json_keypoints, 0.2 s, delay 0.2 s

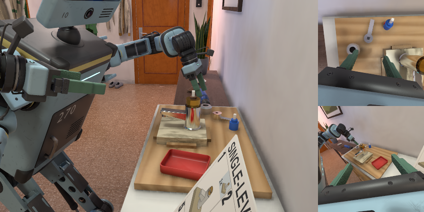R 329 -263 324, 56 78 -29, 81 -58 0, 110. L 500 300 146, 39 -2 -92, -11 -99 -3, 70. Base. Camera 621 -723 470, -26 90 -36, 96 28 -1
{"right": {"points": [261.9, -356.5, 359.3, 276.4, -225.4, 324.1, 381.9, -301.4, 324.7]}, "left": {"points": [453.7, 302.6, 256.6, 495.6, 255.7, 144.8, 505.3, 345.2, 147.3]}, "base": [0.0, 0.0, 0.000]}

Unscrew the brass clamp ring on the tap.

{"right": {"points": [261.9, -356.6, 359.6, 276.4, -225.5, 324.4, 381.9, -301.5, 325.1]}, "left": {"points": [473.8, 236.0, 323.0, 476.2, 185.8, 205.1, 517.3, 265.8, 206.2]}}
